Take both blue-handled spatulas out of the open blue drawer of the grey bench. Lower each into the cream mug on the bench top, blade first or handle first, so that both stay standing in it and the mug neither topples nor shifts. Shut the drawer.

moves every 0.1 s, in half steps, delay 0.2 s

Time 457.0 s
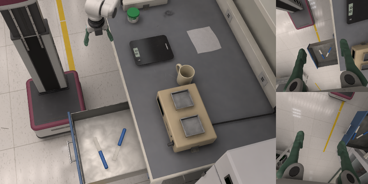C561 R354778352500600500597500526100e340740409 L465775466500600500597500526100e492714518

hold
L497500499
L489502492497498506500
L474502480490496516500
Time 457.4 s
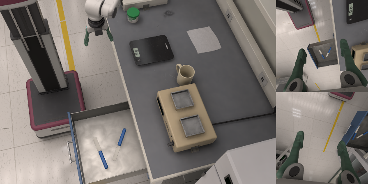C561 R354778352500600500597500526100e340740409 L464775466500600500597500526100e492714518

L457502466484494526500
L443498451480490535500
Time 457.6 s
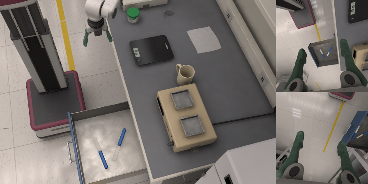C561 R354778352500600500597500526100e340740409 L462775464494600497596506527100e492715519

L432490434474486545500
L423476418467480553500
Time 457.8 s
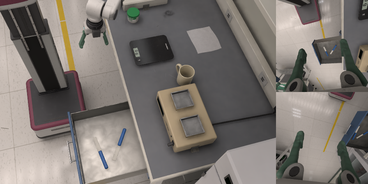C561 R354778352500600500597500526100e340740409 L456775459482598489593521530100e491720519

L425460404462474561500
L434440392458468570500
